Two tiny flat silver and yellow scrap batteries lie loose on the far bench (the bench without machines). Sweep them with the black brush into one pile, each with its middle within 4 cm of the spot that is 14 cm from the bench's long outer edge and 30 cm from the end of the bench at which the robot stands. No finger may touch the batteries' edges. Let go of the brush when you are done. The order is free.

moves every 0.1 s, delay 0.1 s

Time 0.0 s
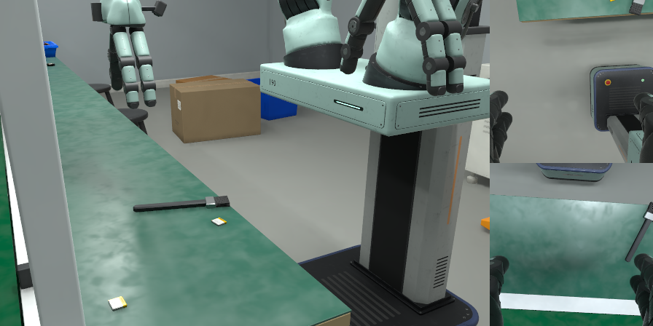C520 R445541471500600500546500411152t500408677i515590678m485590678e481433543 L551525415500600500454500589152t500592677i515409678m485409678e609406460

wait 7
R500500500
hold
hold
R500499505 L496502501t500496500i500504500m500504500
R500498511 L490506503500501500500t500493500i500508500m500508500
R500496521 L481511505500502500500t500490500i500510500m500510500
R500494531 L472517507500503500500t500490500i500510500m500510500
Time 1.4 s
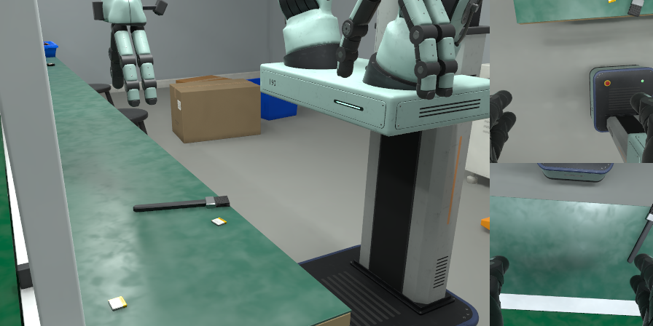C520 R445540475500600500546500411152t500408677i515590678m485590678e481432545 L548526416500600500454500589148t500586677i515416678m485416678e608406459

R500493539 L466521509500504500500t500491500i500510500m500510500
R500492544 L462523510500504501500t500493500i500510500m500510500
R500492544 L460523510500504501500t500494500i500510500m500510500
R500492540 L460524510500504501500t500494500i500510500m500510500
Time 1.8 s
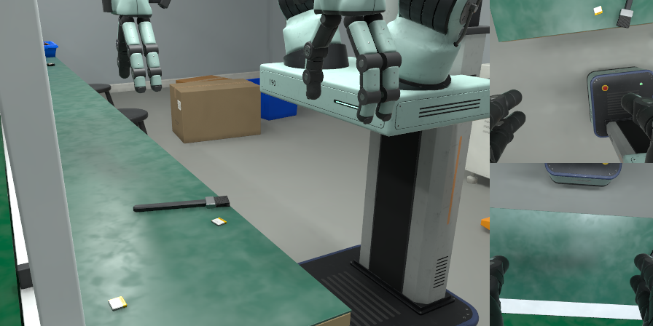C520 R444537492500600499546500411152t500408677i515590678m485590678e482424557 L533536419500600501459500591123t500575677i515429678m485429678e597409448

R500494532 L460524511500504501500t500493500i500511500m500511500
R500496523 L460524510500505501500t500493500i500511500m500511500
R500498513 L460524510500505501500t500492500i500511500m500511500
R500499505 L460524510500504501500t500492500i500511500m500511500
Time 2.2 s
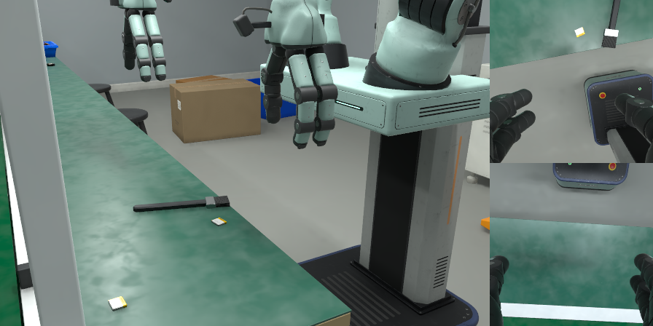C520 R444535504500600499546500411152t500408677i515590678m485590678e484419569 L515546423501600501466499594102t500566677i515442678m485442678e580415437

L461524510499504501500t500492499i500511497m500511497
L461524510499504501500t500491500i500512492m500512492
L460524510500504501500t500491499i500511487m500511487
L460524510500504501500t500491500i500510485m500510485
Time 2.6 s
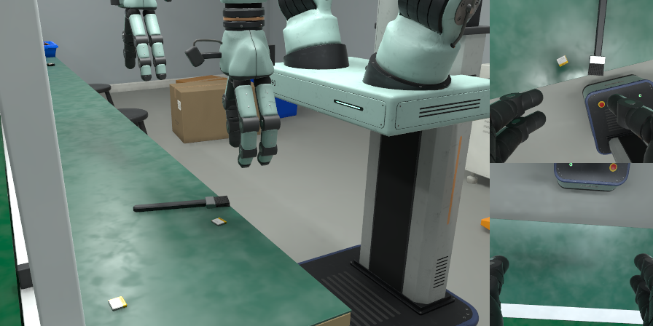C520 R444535505500600500546500411152t500408677i515590678m485590678e484419569 L498557427501600501471500596075t500556677i515458673m485458673e562423432

L461524510500504501500t500490495i500509490m500509490
L461524510500504501500t500490490i500509495m500509495e464526496
L462523509500504501500t500490486i500510499m500510499
L464522509500504501500t500490487i500505500m500505500
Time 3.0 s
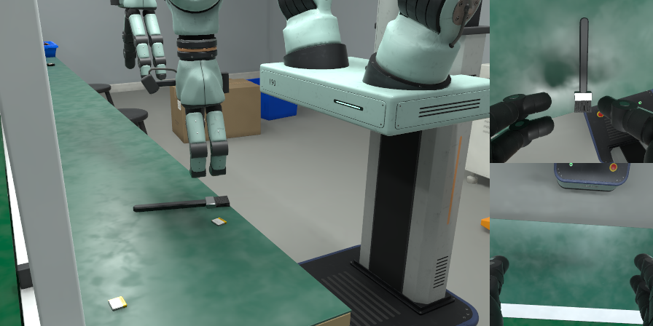C520 R444535505500600500546500411152t500408677i515590678m485590678e484419569 L480568432501600501477499597050t500542669i515470660m485470660e545434429

L471517507500503501500t500490492i500505500m500505500
L480512505499502501500t500492497
L489506503t500494499
L496502501t500495500
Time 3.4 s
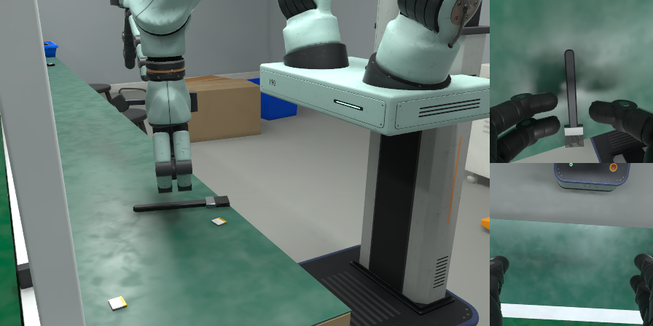C520 R444535505500600500546500411152t500408677i515590678m485590678e484419569 L469574434500600501481499598032t500530659i515476660m485476660e533443430

hold
Lt500496499i500502499m500502499
Lt500499500i500500499m500500499
L500506500t500499500i500501500m500501500
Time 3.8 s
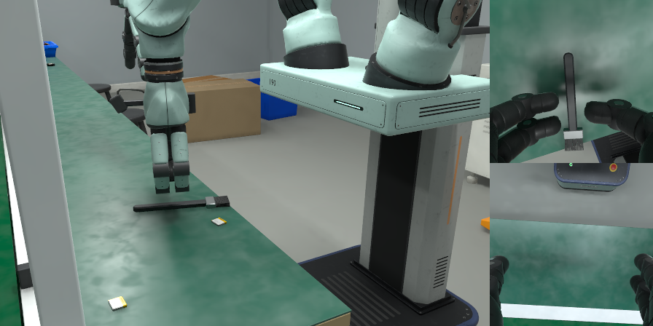C520 R444535505500600500546500411152t500408677i515590678m485590678e484419569 L469575434500600500481500598026t500526658i515477660m485477660e533443430

L500515500i500499501m500499501
L500521499
L500522499
L501519499
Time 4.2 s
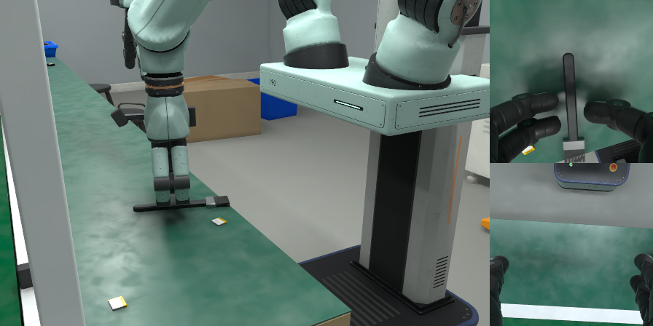C520 R444535505500600500546500411152t500408677i515590678m485590678e484419569 L469581434500600501481499598026t500525658i515477660m485477660e530447430

L501513500
L500507500
hold
hold
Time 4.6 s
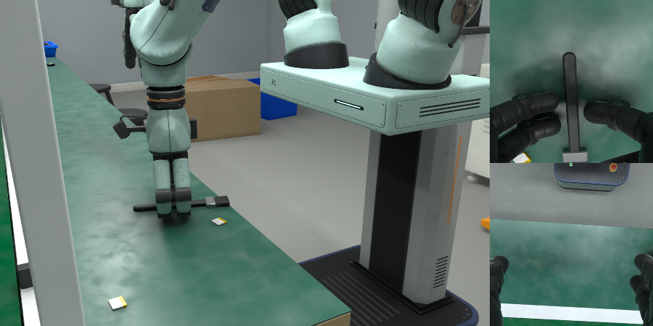C520 R444535505500600500546500411152t500408677i515590678m485590678e484419569 L469585434500600500481500598026t500525658i515477659m485477659e528449430

Lt500498501i500501501m500501501
Lt500495501i500504501m500504501
hold
Li500505500m500505500
Lt500497500i500505500m500505500
Lt500497500i500505500
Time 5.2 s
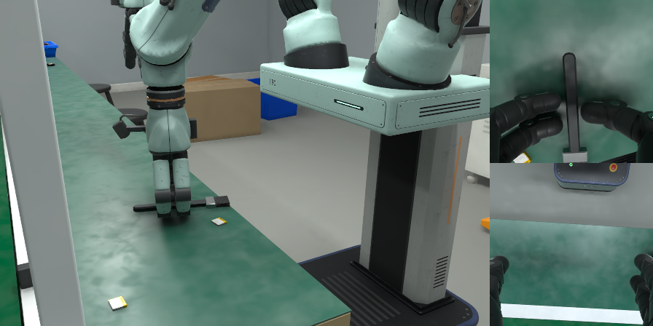C520 R444535505500600500546500411152t500408677i515590678m485590678e484419569 L469585434500600500481500598020t500522659i515480660m485480660e528449430

Lt500497500i500504500m500504500
Lt500497501i500504501m500504501
Lt500496501i500504501m500504501
Lt500496500i500504500m500504500
Lt500501500i500505500m500505500
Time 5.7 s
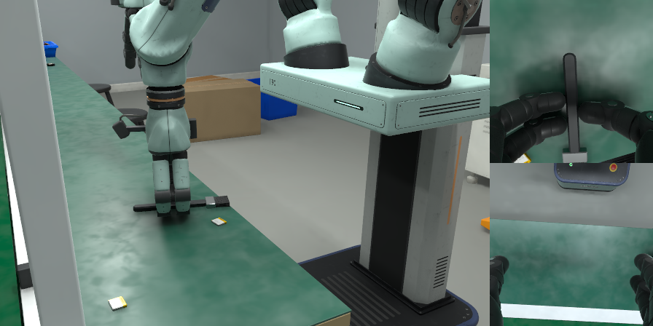C520 R444535505500600500546500411152t500408677i515590678m485590678e484419569 L469585434499600500481500598012t500519659i515485660m485484660e528449430

Lt500497498i500503499m500502499
Lt500491495i500507496m500506496
Lt500485491i500510494m500510494
L500502501t500485492i500511495m500511495
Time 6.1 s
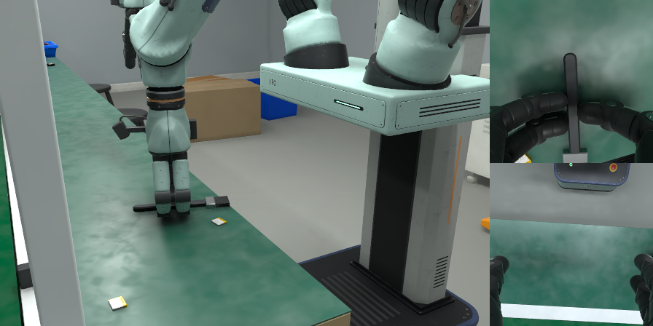C520 R444535505500600500546500411152t500408677i515590678m485590678e484419569 L469585434499600500481500598009t500518657i515487659m485486659e528449430

L501496501i500511495
L501488501i500512495m500511495
L501482497500500501500e512490496
L502482495500500504500
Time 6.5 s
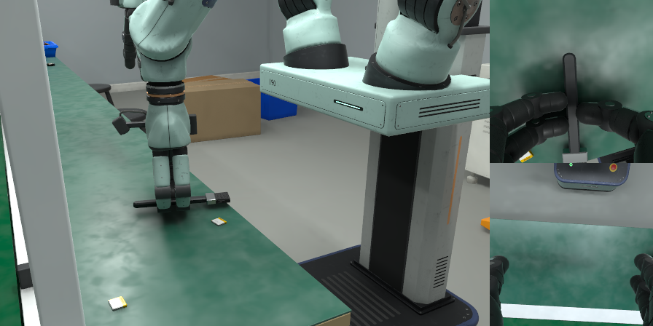C520 R444535505500600500546500411152t500408677i515590678m485590678e484419569 L469582434499600500481500598008t500516657i515487659m485486659e529448430

L503484494499501510500
L504484496499502515500
L506484496499501517500
L507486495498501517500
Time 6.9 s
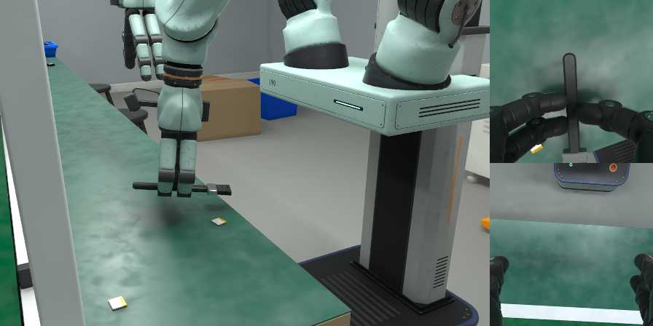C520 R444535505500600500546500411152t500408677i515590678m485590678e484419569 L470575431483599499483498599008t500516657i515487659m485486659e538440429

L505491496498501513500
L503494498499501509500
L503496499500501506500
L504498499500501506500
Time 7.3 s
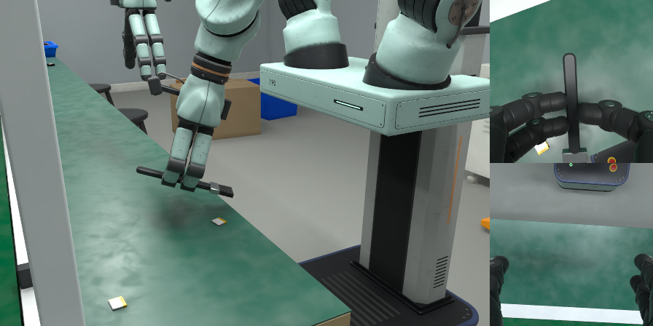C520 R444535505500600500546500411152t500408677i515590678m485590678e484419569 L471571430466594497485498599008t500516657i515487659m485486659e543431434

L504497498500500506500
L504495499500500506500
L505495498499501507500e483491538
L506494497499501508500e483493537
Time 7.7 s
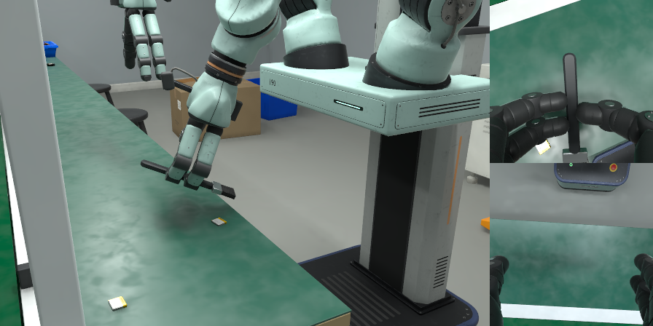C520 R444535505500600500546500411152t500408677i515590678m485590678e484419569 L473570429457590497486496599008t500517657i515487659m485486659e540427443

L505492496499500509500
L506493495498500511500
L509493494498501514500
L511491493498502517500
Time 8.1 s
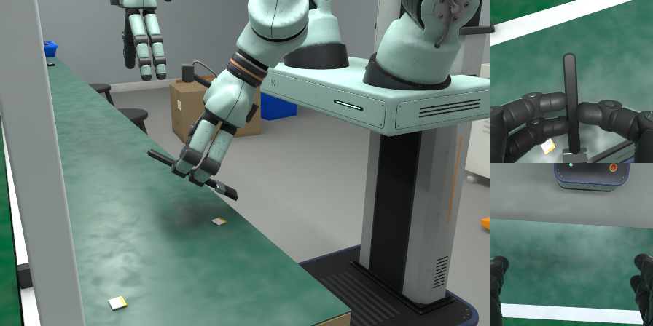C520 R444535505500600500546500411152t500408677i515590678m485590678e484419569 L475566428444583496487497599008t500516657i515487659m485486659e535425454

L513491492498501518500
L514492493498501518500
L515493494498502519500
L515493494498502519500
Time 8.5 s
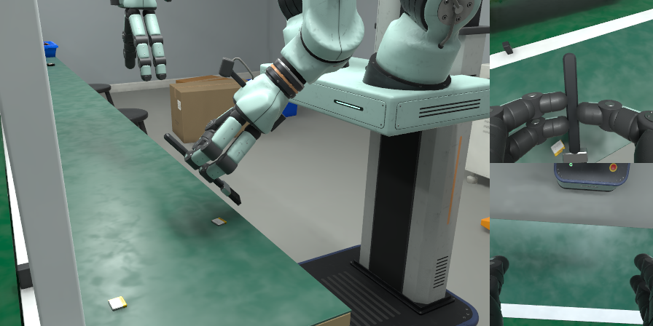C520 R444535505500600500546500411152t500408677i515590678m485590678e484419569 L481562425425566494490497599007t500516657i515487659m485486659e536428447

L516495494499502519500
L516496494499502519500e506533454
L516497494499502519500e509538453
L516497494499502518500e512539454
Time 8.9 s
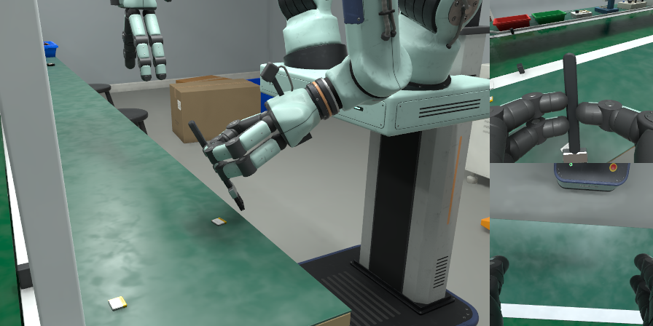C520 R444535505500600500546500411152t500408677i515590678m485590678e484419569 L487559422410543494493499600007t500517657i515487659m485486659e539439429

L514498495499501516500
L510499497500501512500
L505500499500501507500
hold
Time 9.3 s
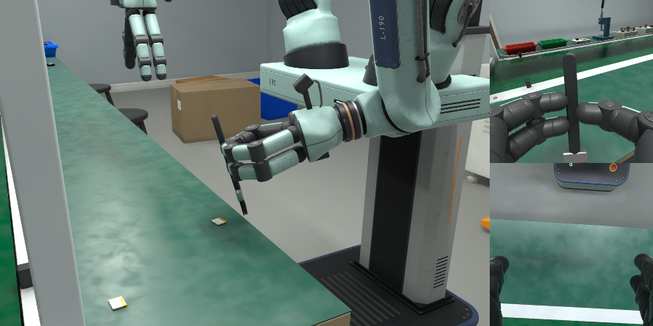C520 R444535505500600500546500411152t500408677i515590678m485590678e484419569 L492558420403525494494500600008t500517657i515487659m485486659e544452414

hold
L498504500
L496508500501500501500
L495510500
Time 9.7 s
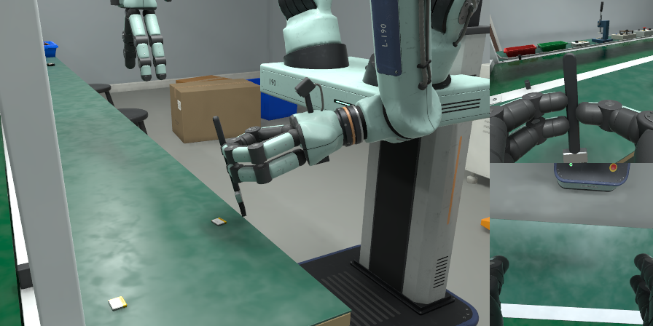C520 R444535505500600500546500411152t500408677i515590678m485590678e484419569 L492559420403524495495500600008t500517657i515487659m485486659e545455412

L494509500501500501500
L488505499
L480502498t500487493i500512493e489500508
L468500497e483496514
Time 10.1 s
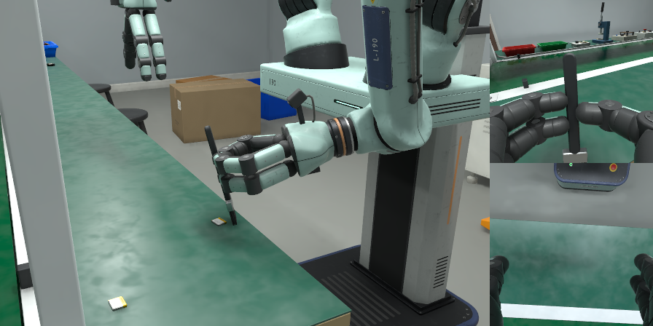C520 R444535505500600500546500411152t500408677i515590678m485590678e484419569 L488562420403522495495498600008t500517657i515487659m485486659e543459410

L459500497e481495517
L455499496e481496518
L457500496e482497517
L465499497e486498514
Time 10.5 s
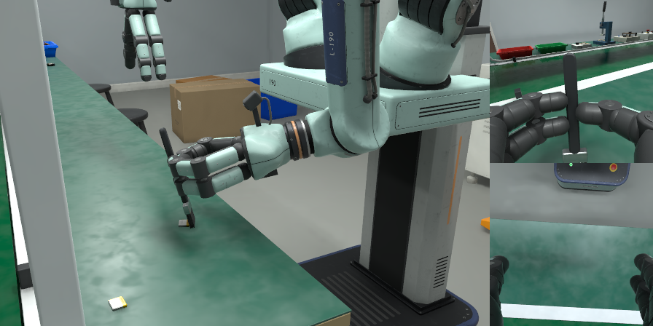C520 R444535505500600500546500411152t500408677i515590678m485590678e484419569 L470562418403522495495498600008t500517658i515487659m485486659e535458417

L476498498e491497510
L491491498e499491507
L503485498500499500500
L507486493499495500500
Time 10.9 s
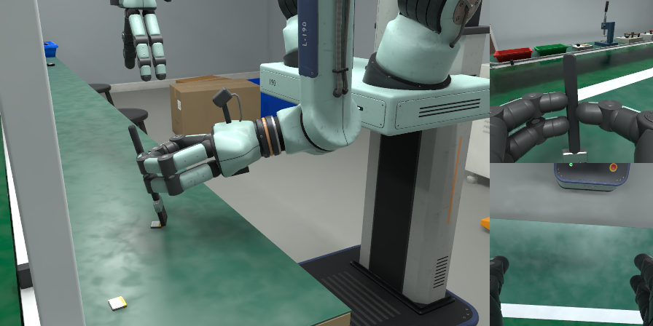C520 R444535505500600500546500411152t500408677i515590678m485590678e484419569 L462559416403522495495498600008t500517658i515487659m485486659e532456421

L505490486499489501500
L501496481499485501500
L499499476498482501500e498504500
L499500475498481502500e495507500
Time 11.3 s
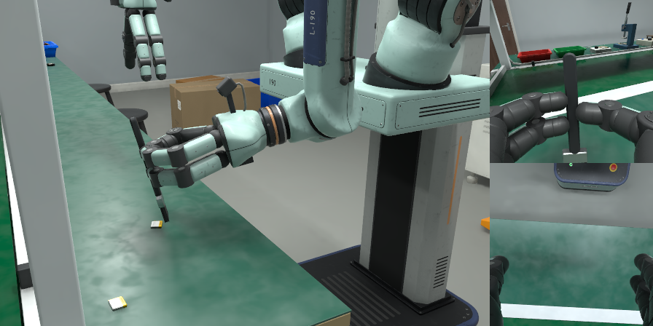C520 R444535505500600500546500411152t500408677i515590678m485590678e484419569 L464556409405521478478500597008t500517658i515487659m485486659e534452421

L498501475498481502500
L498501475498481502500
L498501475498481502500
L498501475498480502500
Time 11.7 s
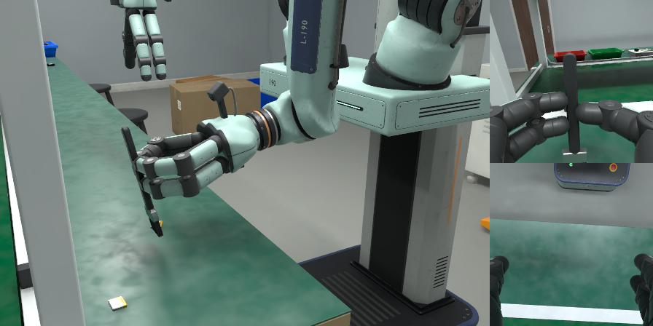C520 R444535505500600500546500411152t500408677i515590678m485590678e484419569 L463556398414518452452501588008t500517658i515487659m485486659e533455421

L498501475499480501500e489509505
L499501475499481501500e488509506
L498500476498481502500e488511505
L498501476498481502500e487512506
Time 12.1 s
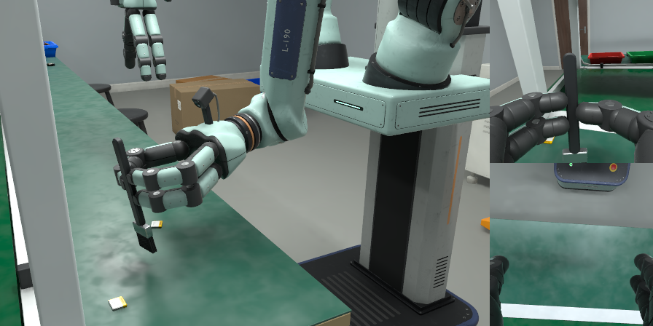C520 R444535505500600500546500411152t500408677i515590678m485590678e484419569 L464556386430515430429502571008t500517658i515487659m485486659e529459422

L497501476498480502500
L497501476498480502500
L498501476498481501500
L497501476499481501500
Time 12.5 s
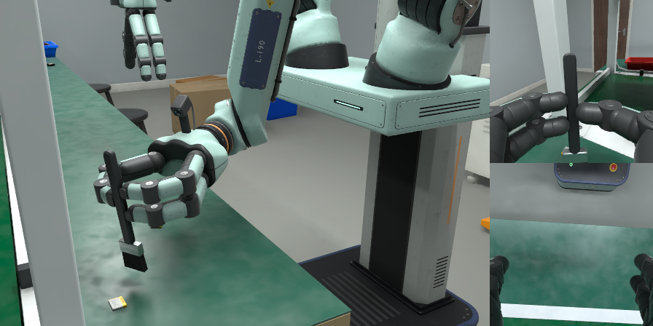C520 R444535505500600500546500411152t500408677i515590678m485590678e484419569 L463557375453511413412501548008t500517658i515487659m485486659e523464424

L497500476499481502500
L497501477498481502500
L497501477498481501500
L497501480499484501500
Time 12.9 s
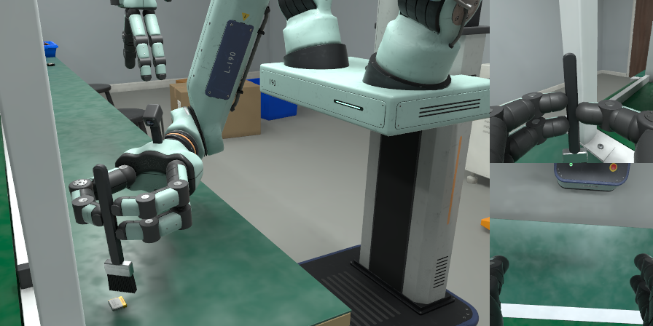C520 R444535505500600500546500411152t500408677i515590678m485590678e484419569 L463557364479508403402500521008t500517658i515487659m485486659e518471427

L498500484499487501500
L499500491
L499500497500498500500
hold
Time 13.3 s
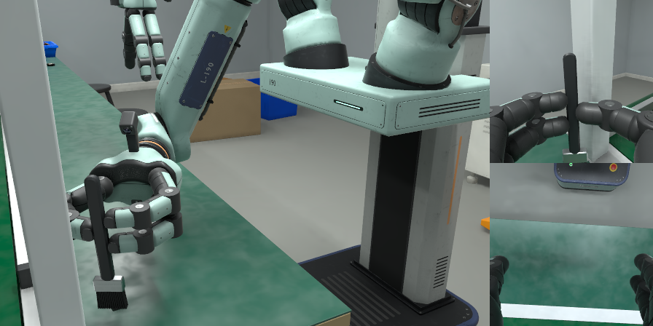C520 R444535505500600500546500411152t500408677i515590678m485590678e484419569 L463558358494507400400499506008t500517658i515487659m485486659e514477429

hold
L500503500
L500506500
L499508500500501501500
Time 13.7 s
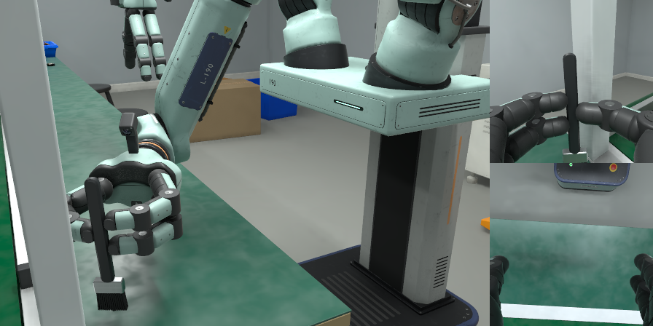C520 R444535505500600500546500411152t500408677i515590678m485590678e484419569 L463559358494507400400499506008t500517658i515487659m485486659e514477429

L499508501
L500505503
L501502505
L501500512
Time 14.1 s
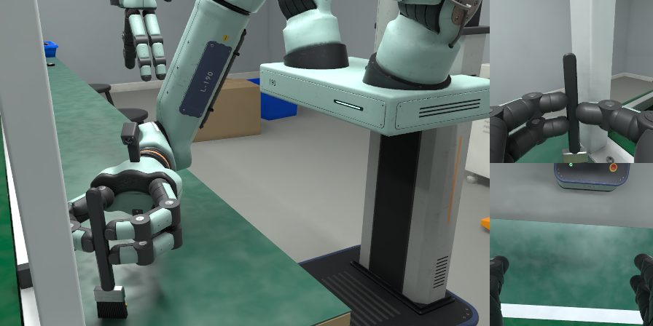C520 R444535505500600500546500411152t500408677i515590678m485590678e484419569 L463561359493507400400499507008t500517658i515487659m485486659e513480429

L501499519e496498506
L500499530e493496512
L502500537e489496518
L502500542e487496523
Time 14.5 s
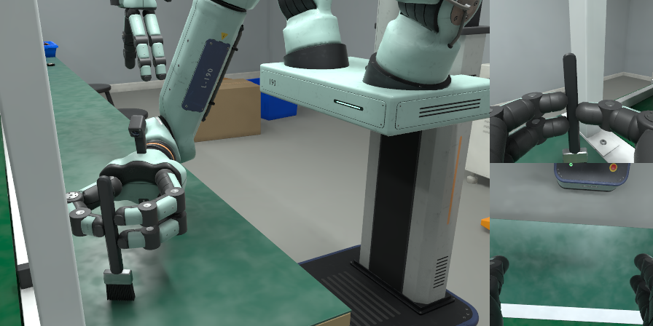C520 R444535505500600500546500411152t500408677i515590678m485590678e484419569 L463561369493508401400498507008t500517658i515487659m485486659e511478432

L502500543e487495525
L501500543e486497527
L501499543e486497529
L502500543e487498530
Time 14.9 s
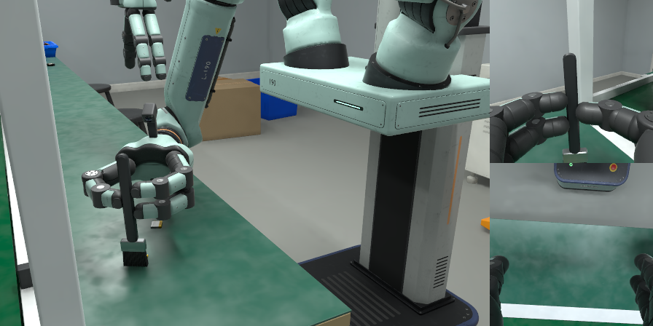C520 R444535505500600500546500411152t500408677i515590678m485590678e484419569 L463561388492508401400498508008t500517658i515487659m485486659e506476442

L502500541e488499530
L502500533e490500526
L501500523e493500519
L500500511
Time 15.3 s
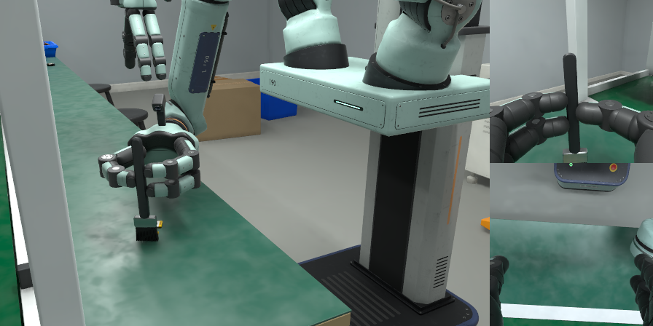C520 R444535505500600500546500411152t500408677i515590678m485590678e484419569 L464561404493507401400498507008t500517658i515487659m485486659e501475454

L500500504
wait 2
Li500513492
L500499499
L500492495
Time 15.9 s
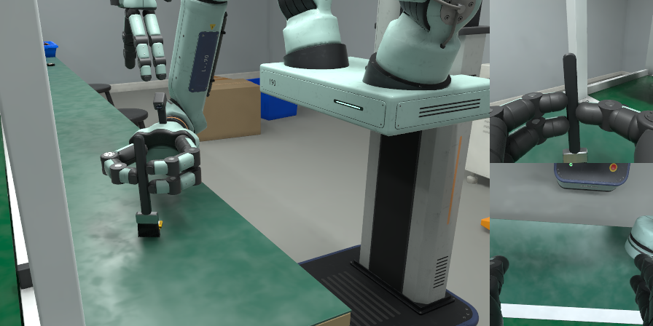C520 R444535505500600500546500411152t500408677i515590678m485590678e484419569 L464561405493507401400499507008t500517658i515487659m485486659e500475456

L500485490501500500500
L501487485506500499500
L502492482512500499500e524478462
L501497480517500499500
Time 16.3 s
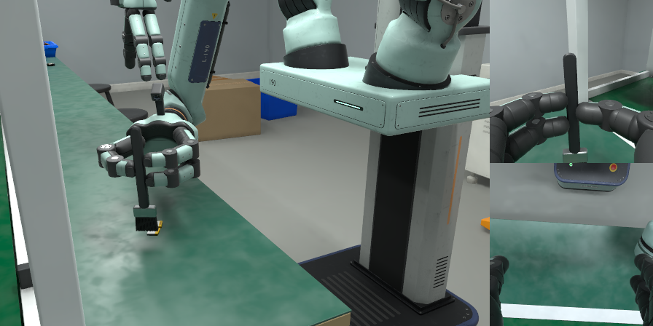C520 R444535505500600500546500411152t500408677i515590678m485590678e484419569 L464557402493511401400499507008t500517658i515487659m485487659e503470452

L501500480519500499500
L500501481520500499500
L500503482520501499500
L501505482520501499500
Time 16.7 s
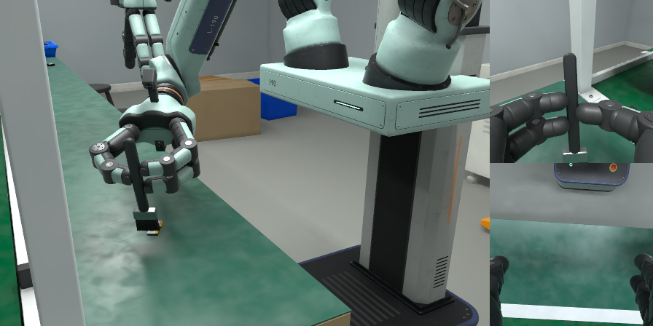C520 R444535505500600500546500411152t500408677i515590678m485590678e484419569 L465557393494537407400498505008t500517658i515487659m485487659e517461434

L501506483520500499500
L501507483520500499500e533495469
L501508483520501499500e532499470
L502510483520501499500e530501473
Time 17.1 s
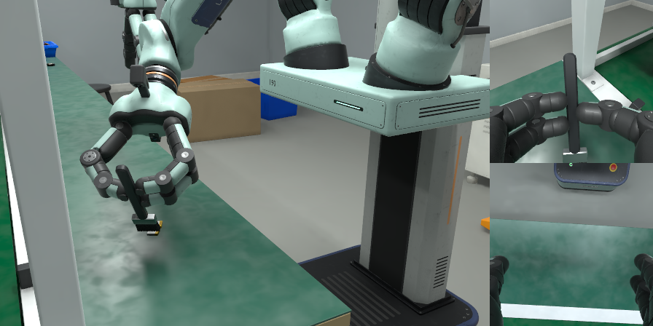C520 R444535505500600500546500411152t500408677i515590678m485590678e484419569 L465560386495562421400498505008t500517658i515487659m485487659e531457421

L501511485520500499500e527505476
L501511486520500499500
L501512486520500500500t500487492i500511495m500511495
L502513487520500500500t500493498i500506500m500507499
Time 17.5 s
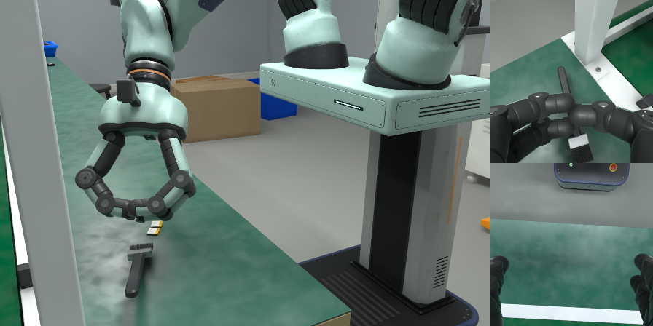C520 R444535505500600500546500411152t500408677i515590678m485590678e484419569 L466566380496582443400498504000t500507653i515496654m485494655e542459411

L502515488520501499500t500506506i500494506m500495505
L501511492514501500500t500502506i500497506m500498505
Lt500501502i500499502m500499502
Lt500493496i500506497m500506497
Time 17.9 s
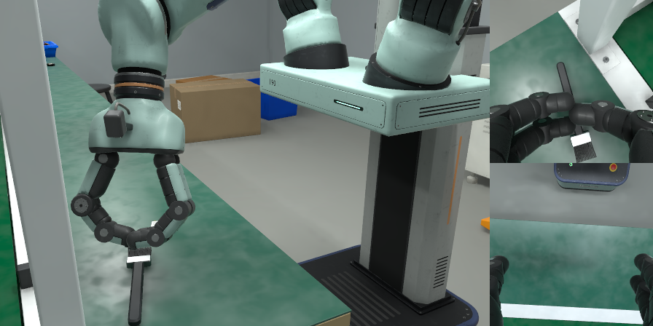C520 R444535505500600500546500411152t500408677i515590678m485590678e484419569 L466571376496594466400497504000t500510657i515493659m485493659e548466404

Lt500487491i500512493m500512493
L500495500t500491493i500507495m500507495
L500486499t500506500i500492500m500492500
L501476501t500519502i500476502m500476502
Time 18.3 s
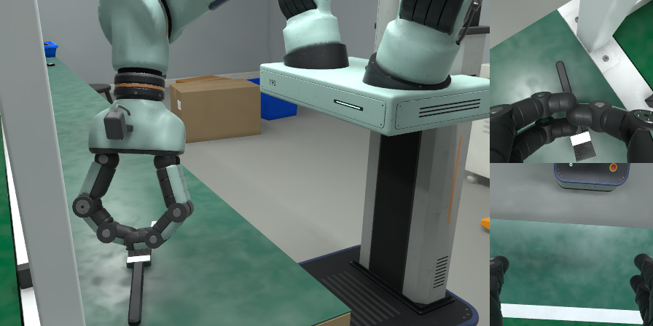C520 R444535505500600500546500411152t500408677i515590678m485590678e484419569 L466571376495594467400497504000t500506656i515496658m485496658e549465404

L503469501t500525504i500478502m500478502
L506463503t500522504i500480502m500480502
L508457505i500489501m500489501e515475506
L509459505
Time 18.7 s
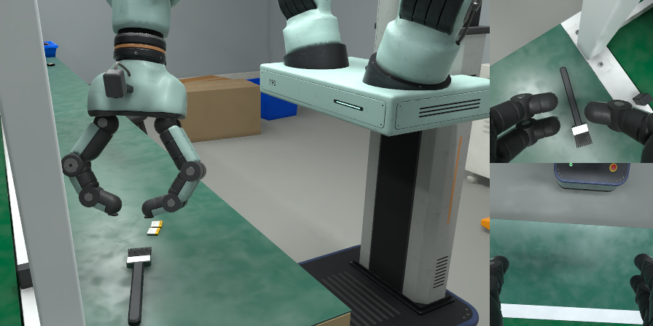C520 R444535505500600500546500411152t500408677i515590678m485590678e484419569 L467558377495594466400496504033t500529659i515474659m485474659e552457407

L508469503i500497500m500497500
L504482502t500500499
L501493501
L500498500
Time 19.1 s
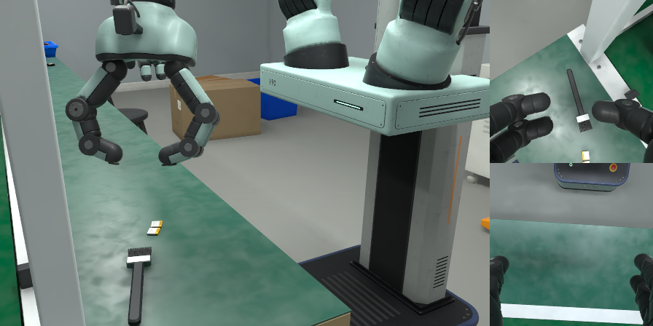C520 R444535505500600500546500411152t500408677i515590678m485590678e484419569 L471544378495594466400496505045t500535660i515467660m485467660e557449409

hold
hold
hold
hold
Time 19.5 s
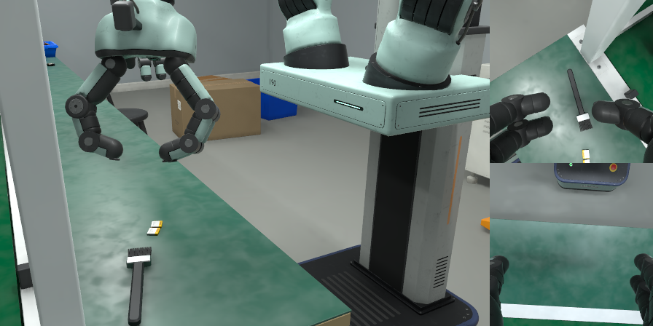C520 R444535505500600500546500411152t500408677i515590678m485590678e484419569 L471544378495594466400497505045t500535659i515467660m485467660e557449409

hold
hold
hold
hold
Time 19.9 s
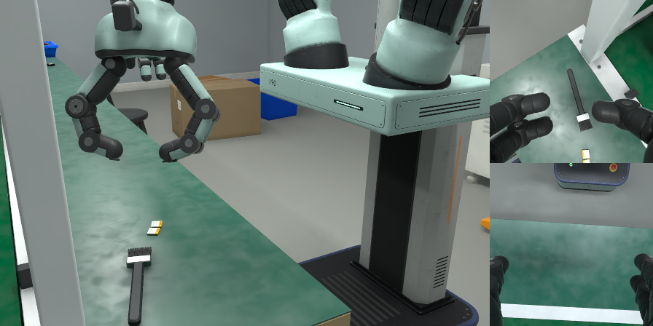C520 R444535505500600500546500411152t500408677i515590678m485590678e484419569 L471544378495594466400497504045t500535659i515467660m485467660e557449409

done
